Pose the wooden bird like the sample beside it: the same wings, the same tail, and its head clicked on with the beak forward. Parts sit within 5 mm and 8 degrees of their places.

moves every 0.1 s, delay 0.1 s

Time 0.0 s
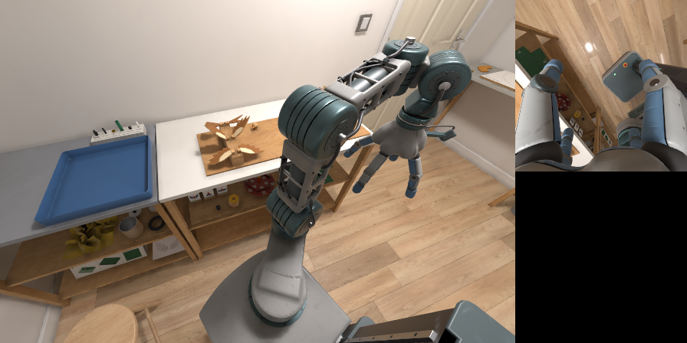C549 R583602342500600500422500438160t500407658i593500658m500593658r407500658e523545318 E462549

hold
E511504
E536515
E568528
E593538
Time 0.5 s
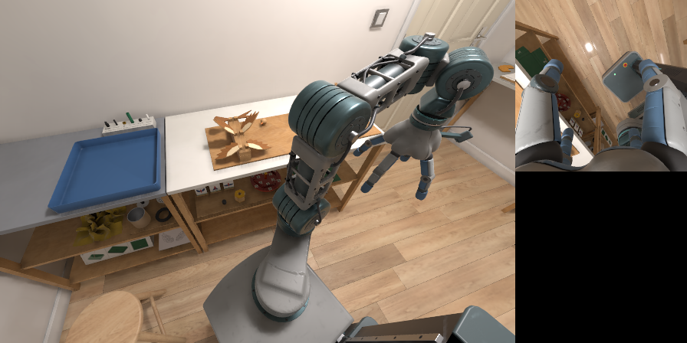C550 R591601335500600500417500444160t500407658i593500658m500593658r407500658e530545317 E466550

E600541
E585534
E554522
hold
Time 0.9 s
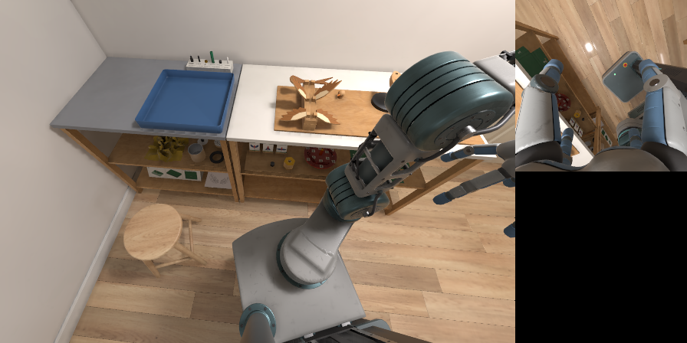C560 R625598295500600500402500481160t500407658i593500658m500593658r407500658e561542301 E489560

hold
hold
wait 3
B500500499
B500500494
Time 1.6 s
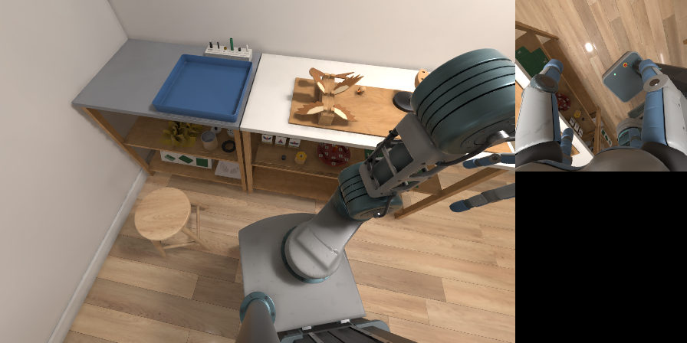C561 R628597288500600500401500486160t500407658i593500658m500593658r407500658e565541298 E492561

B500500486
B500500475
B500500465
R500500499 B500500456
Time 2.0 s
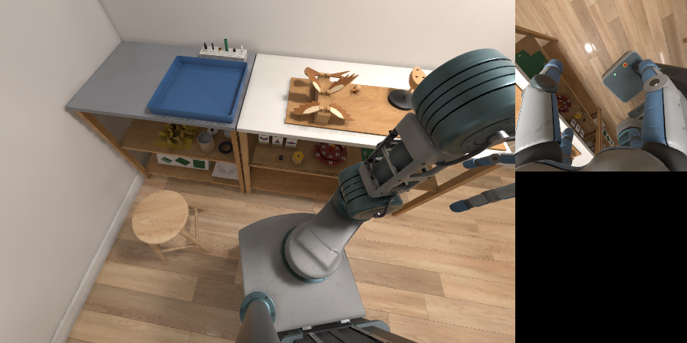C561 R628597288500600500401500486160t500407658i593500658m500593658r407500658e566541298 E492561

B500500449
B500500442
B500500436
B500500430
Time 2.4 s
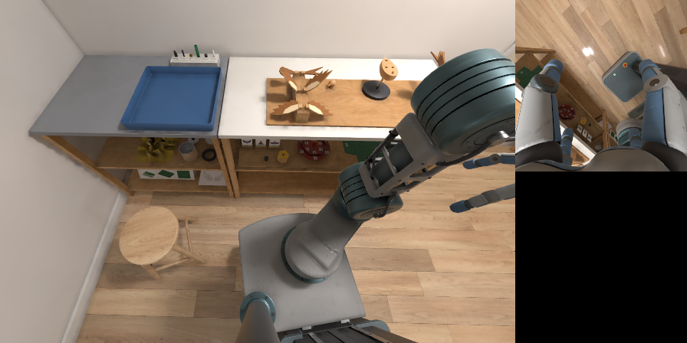C561 R628597288500600500401500486160t500407658i593500658m500593658r407500658e565541298 E492561

B500500426
B500500422
R500500499 B500500420
B500500418
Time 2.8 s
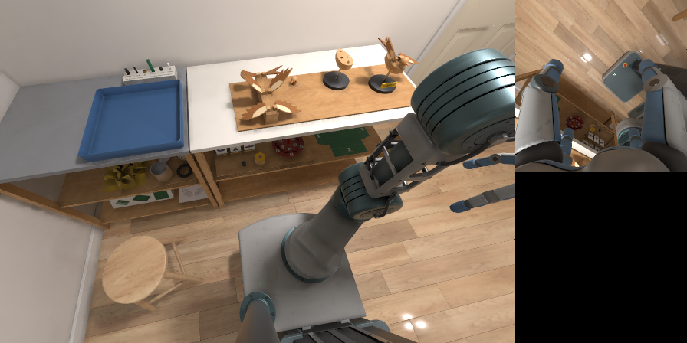C561 R628597288500600500401500486160t500407658i593500658m500593658r407500658e565541298 E492561

B500500418
B500500420
B500500423
B500500427
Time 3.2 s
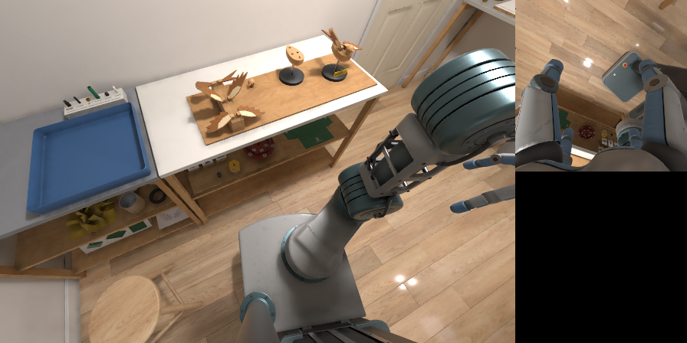C561 R628598288500600500401500486160t500407658i593500658m500593658r407500658e566541297 E492561

B500500431
B500500437
R500500501 B500500444
B500500453
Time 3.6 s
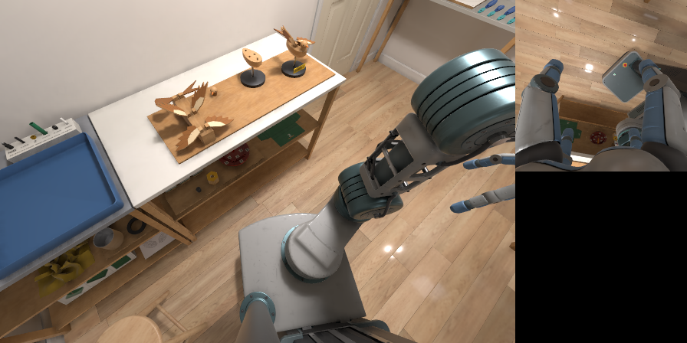C561 R628598288500600500401500486160t500407658i593500658m500593658r407500658e565541298 E492561

B500500461
B500500470
B500500478
B500500488
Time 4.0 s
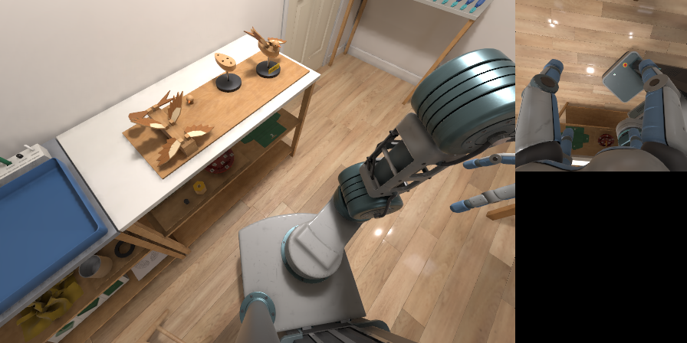C561 R628598288500600500401500486160t500407658i593500658m500593658r407500658e566541298 E492561

R499500501
hold
hold
hold
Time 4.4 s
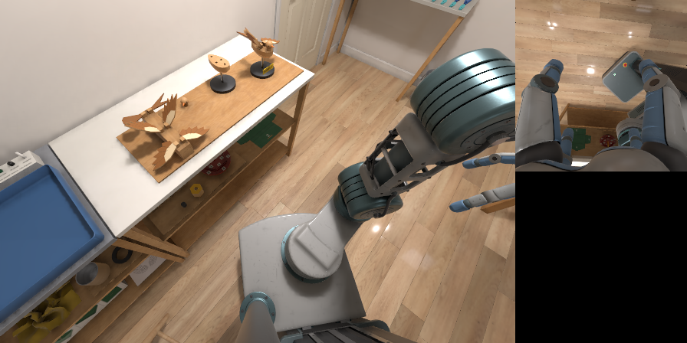C561 R628597288500600500401500486160t500407658i593500658m500593658r407500658e565541298 E492561

hold
R500495500e500495500
R500487500e500488500
R500479500e499481500
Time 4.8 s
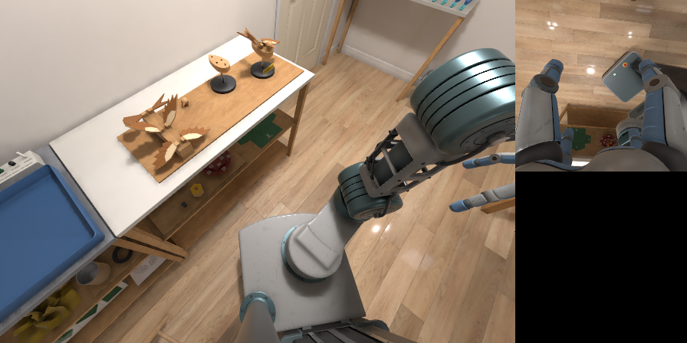C561 R628597288500600500401500486160t500407658i593500658m500593658r407500658e565542298 E492561

R500476500e499477500
R500478500e501477500
R500484500e501483500
Re501492500
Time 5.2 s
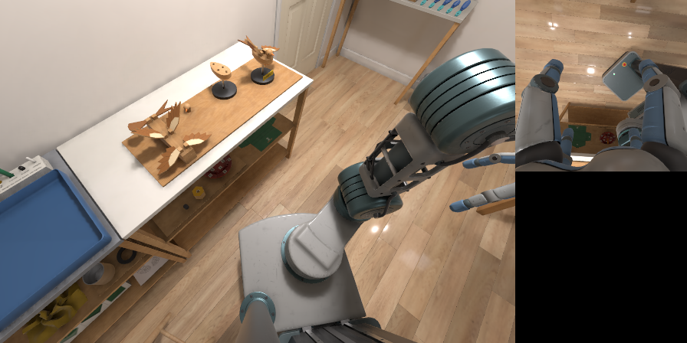C561 R628597288500600500401500486160t500407658i593500658m500593658r407500658e565541298 E492561

hold
R500500500
hold
hold
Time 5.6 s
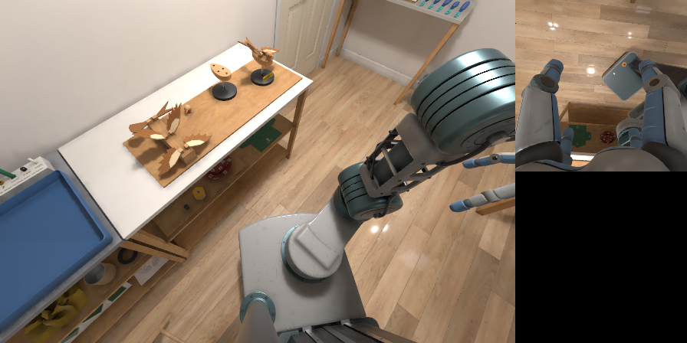C561 R628597288500600500401500486160t500407658i593500658m500593658r407500658e565541298 E492561

hold
B504500500
B514500502
B527500505
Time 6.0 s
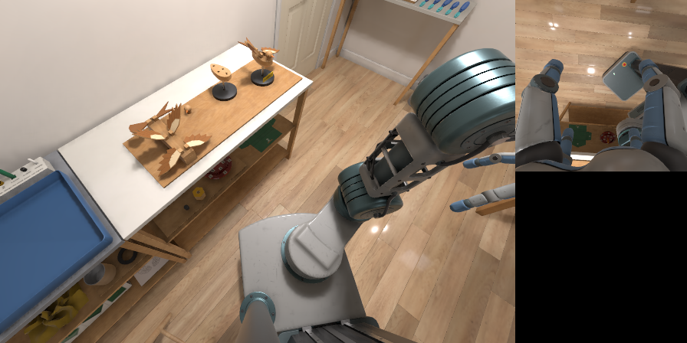C561 R628597288500600500401500486160t500407658i593500658m500593658r407500658e565541298 E492561

B539500509
B549501512
B556501513
B561501512
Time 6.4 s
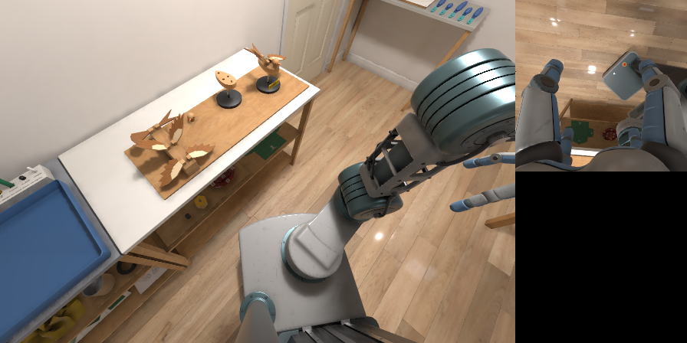C561 R628597288500600500401500486160t500407658i593500658m500593658r407500658e566541295 E492561

B562501511
B560501512
B554501511
B546500509
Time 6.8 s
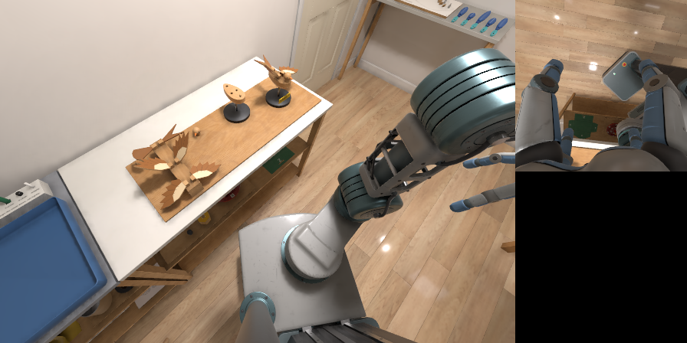C561 R628597288500600500401500486160t500407658i593500658m500593658r407500658e566541295 E492561

B536500506
B524500505
B510500504
R500500498 B503500507
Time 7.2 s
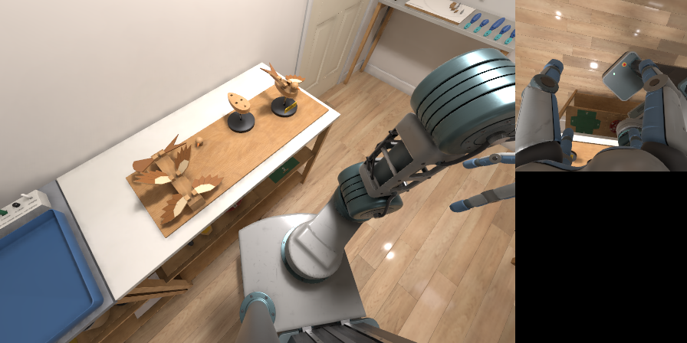C561 R628597288500600500401500486160t500407658i593500658m500593658r407500658e565541297 E492561

B504500518
B508500533
R499500503 B512501546
R499500501 B515501556
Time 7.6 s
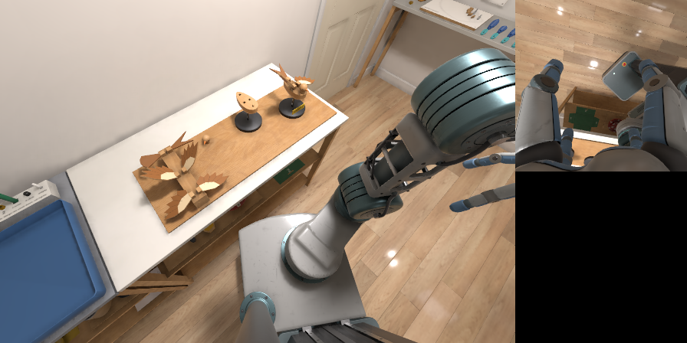C561 R628597288500600500401500486160t500407658i593500658m500593658r407500658e566541297 E492561

B517501563
B518501569
B519501573
B520502574
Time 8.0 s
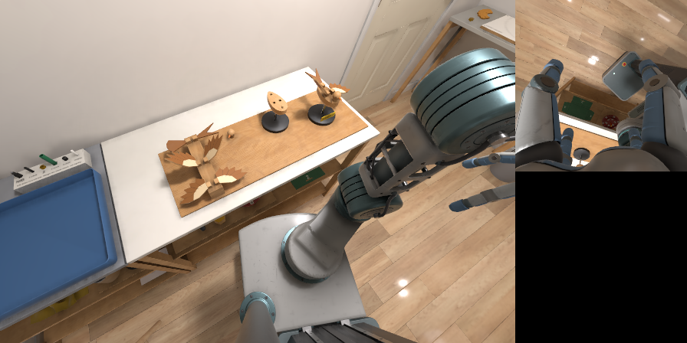C561 R628598288500600500401500486160t500407658i593500658m500593658r407500658e566541296 E492561

B520501573
B518501567
B516501560
B514501552
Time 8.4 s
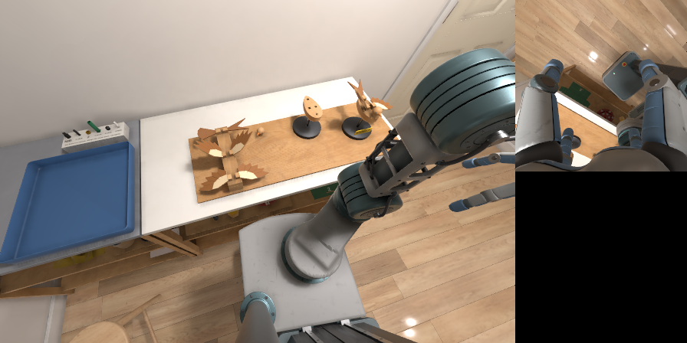C561 R628598288500600500401500486160t500407658i593500658m500593658r407500658e566541296 E492561

B511501541
B507501527
B504500513
R501499498
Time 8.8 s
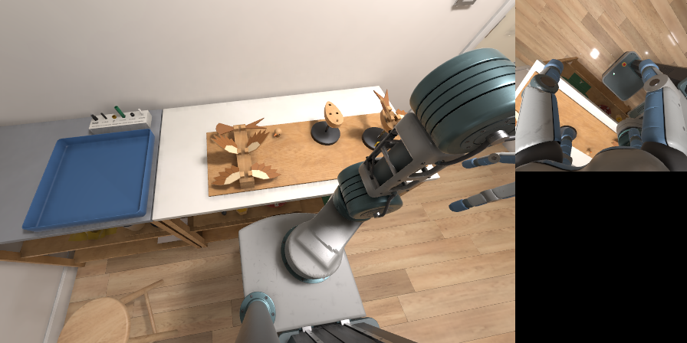C561 R628598288500600500401500486160t500407658i593500658m500593658r407500658e565541298 E492561

hold
hold
hold
hold
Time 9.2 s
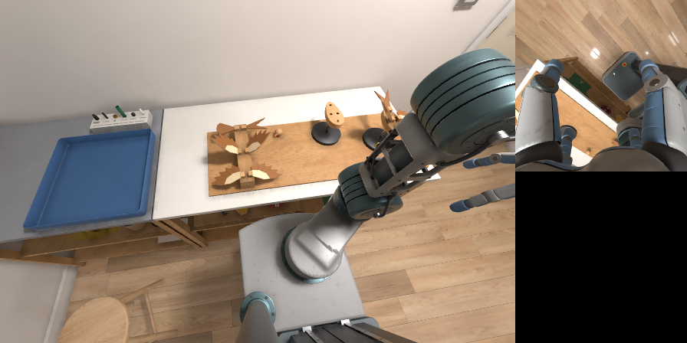C561 R628597288500600500401500486160t500407658i593500658m500593658r407500658e565541298 E492561

hold
R500500502500498500500
R501501506499494500500
R502502511498487500500
R503504517498481500500
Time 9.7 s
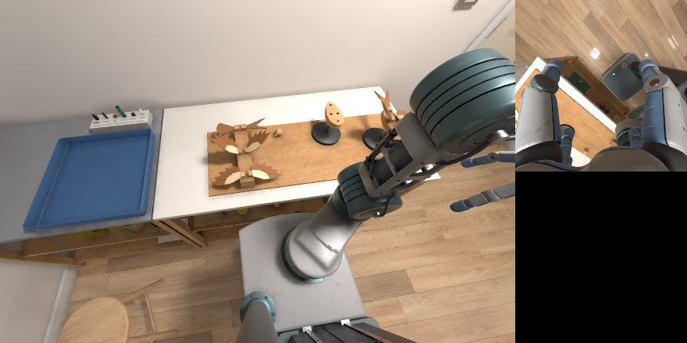C561 R628598290500600499402500480160t500407658i593500658m500593658r407500658e565541298 E492561

R503504524497474500500e497500501
R503505530497468500500e496500500
R502506537496462500500e495500501
R501507543496457499500e495500502
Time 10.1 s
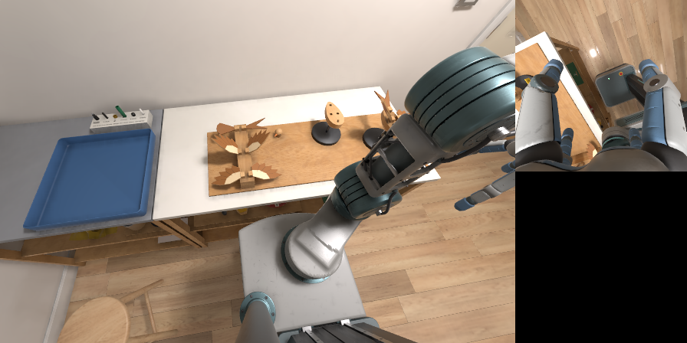C561 R630600300501600495417498444160t500407658i593500658m500593658r407500658e564541299 E492561

R499506550496453499500e495500502
R496506554496450498500e495500501
R494506558497450497500e496500499
R491505559498451497500e497501497
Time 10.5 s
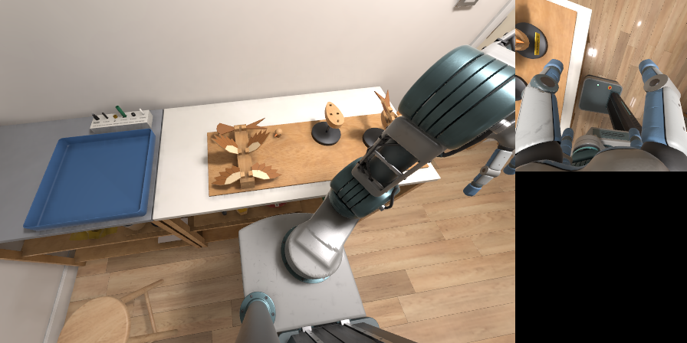C561 R629603321508599491472493404160t500407658i593500658m500593658r407500658e562541300 E492561

R489502559499453496500e500500495
R487500557500456495500e503500493
R485499555502459495500e505500490
R481498553503461495500e506500489
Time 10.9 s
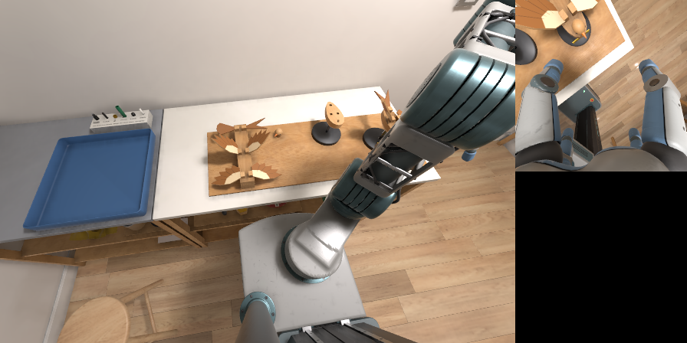C561 R625605345518598496536490407160t500407658i593500658m500593658r407500658e563541300 E492561

R475496551504462495500e507500488
R468495550505463495500e508500487
R461495547506463496500e508500487
R454495543506463496500e508500487
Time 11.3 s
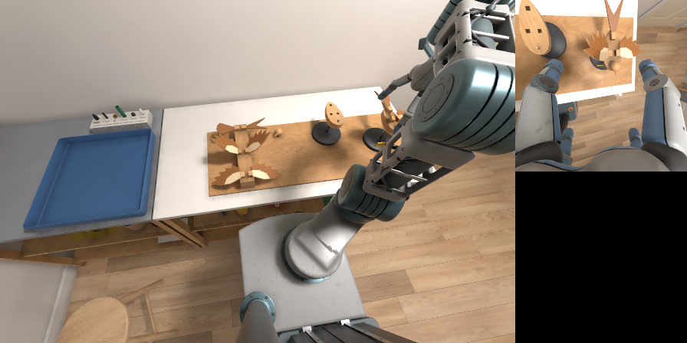C561 R613604367523597512579489439160t500407658i593500658m500593658r407500658e566541297 E492561

R448495538506463497500e508500487
R442494533507464497500e509500488
R439494527507465498500e508500488
R436494520506466499500e508500489
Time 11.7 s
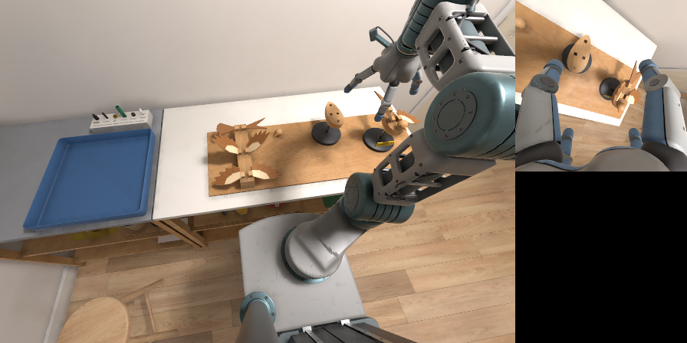C561 R591602382517594530598487486160t500407658i593500658m500593658r407500658e569541293 E492561

R435494513506468499500e507500490
R436494506506470500500e507500490
R439494500506473501500e506500490
R443493496506475501500e506500491
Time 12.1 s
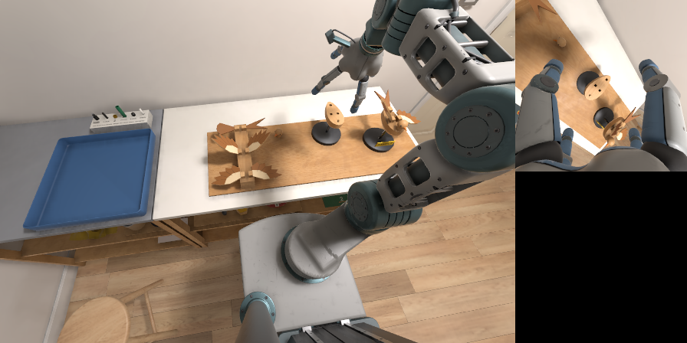C561 R567600387504591541596484525160t500407658i593500658m500593658r407500658e571541289 E492561

R448493493505477501500
R453494491504480501500
R459495491504483502500
R466496490503486502500
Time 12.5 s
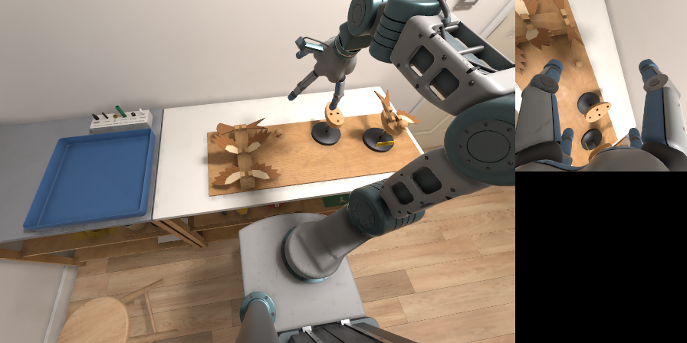C561 R542597385488588547581481556160t500407658i593500658m500593658r407500658e573541286 E492561

R474496490502489501500
R481497492502492501500
R488499496501495501500
R494499498
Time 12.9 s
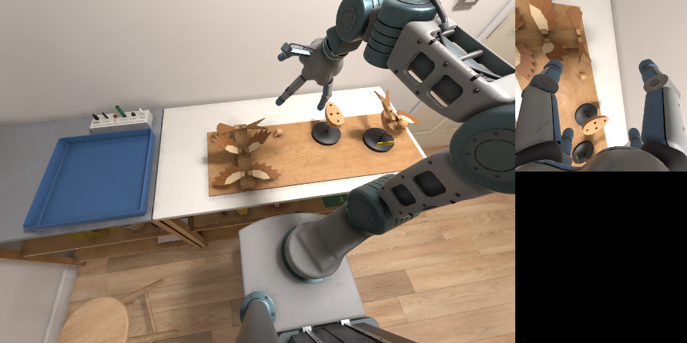C561 R532596381480586547572480566160t500407658i593500658m500593658r407500658e574541284 E492561

hold
R500500500
hold
hold
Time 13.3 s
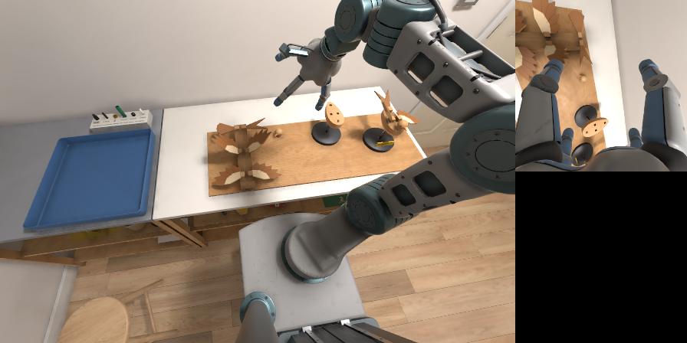C561 R531596381479586547571481567160t500407658i593500658m500593658r407500658e574541284 E492561

hold
Ri506500497r494500497
Ri517500491r483500491
Ri519500490r481500490
Ri521500487r479500487
Ri517500488r483500488
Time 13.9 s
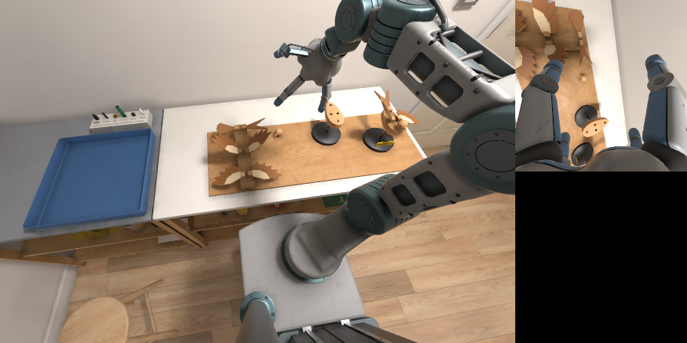C561 R531596381479586547572481567160t500407658i606500651m500593658r394500651e574541284 E492561

Ri513500490r487500490
hold
hold
R497500497500497498500t500507500m500493500
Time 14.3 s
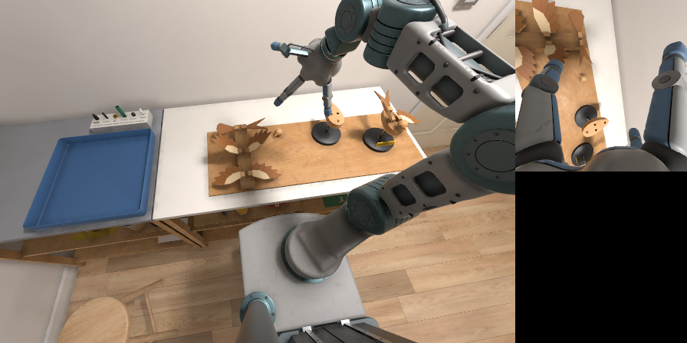C561 R531596381479586547572481567160t500407658i623500639m500593658r377500639e574541284 E492561

R493502492499493497500t500512500m500488500
R485511484499488495500t500511500
R478520476499485495500t500511499m500489499
R473527470499483495500t500511500m500489500
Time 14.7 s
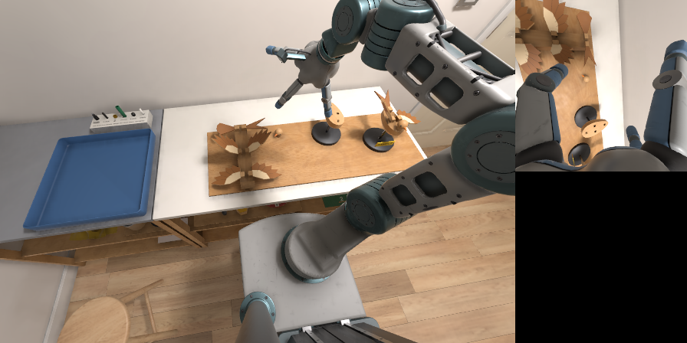C561 R528597377478587544564478574147t500417658i624500638m500583658r376500638e574542284 E492561

R472531468499483496500t500511500m500489500
R472534468498483496500t500512500m500488500
R472535469497483496500t500511500m500489500
R472536470496483496500t500511500m500489500
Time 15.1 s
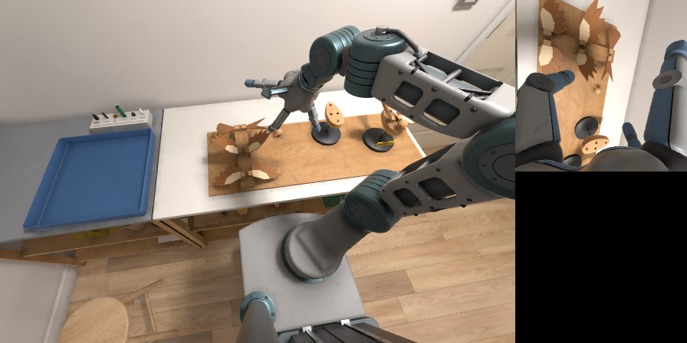C561 R517610364474589538543476587121t500431658i624500638m500571658r376500638e577542283 E492561

R472536470495483496500t500512500m500489500
R473537471493484495500t500512500m500488500
R474537472492484494500t500512500m500488500
R475538474492484493500t500512500m500488500
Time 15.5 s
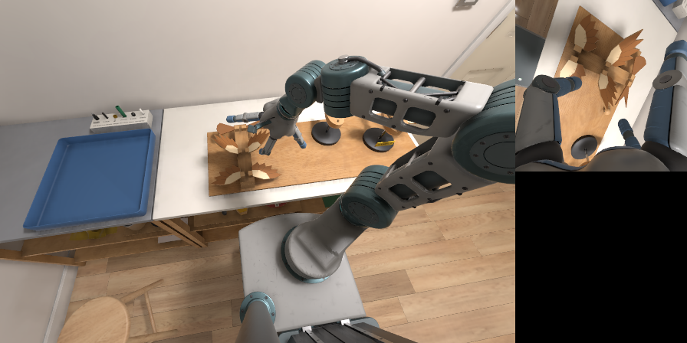C561 R505625352473593525520480596093t500446658i624500638m500558658r376500638e574542290 E492561

R477537477491485493500t500512500m500488500
R480537480490486492500t500513500m500488500
R483535483491487493500t500513500m500487500
R488529489493490494500t500513500m500487500
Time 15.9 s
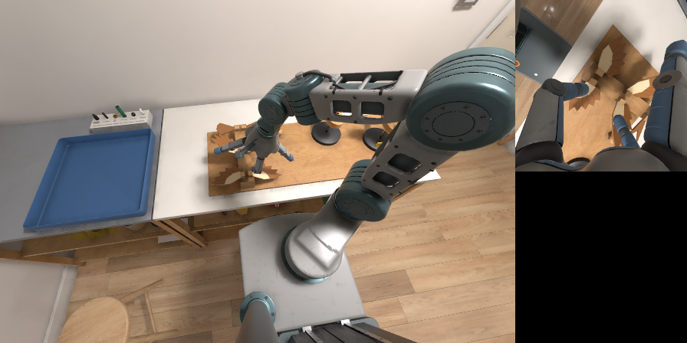C561 R497639342478597510499490599068t500458658i624500638m500546658r376500638e561541301 E492561

R493522494495493496500t500506500m500487500
R498512498497497498500t500506500m500492500
R500504499m500494500
Rt500504499m500495498
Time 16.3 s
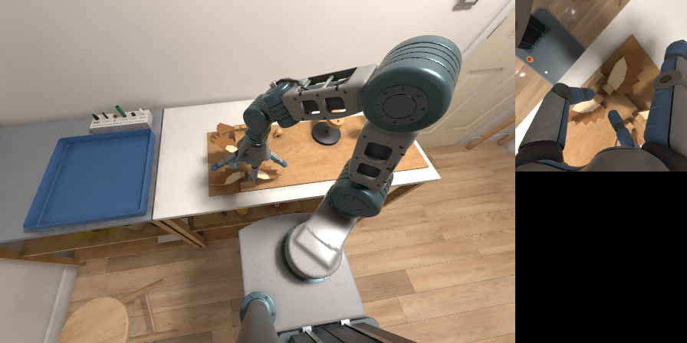C561 R493650338486599498486500599040t500471658i624500638m500531658r376500638e551543309 E492561

Rt500509497i497500502m500487495r502500502
Rt500500499i500500499m500498500r500500499
Rt500498501i501500499
Rr499500499
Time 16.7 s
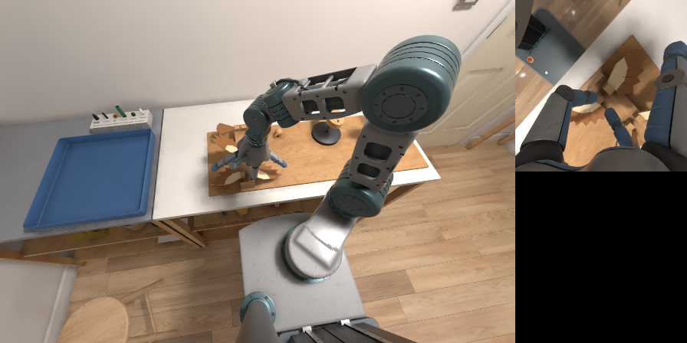C561 R493651338486599498486500599023t500479656i622500639m500521655r377500639e551543309 E492561

hold
hold
R500508500
R499517499499500500500
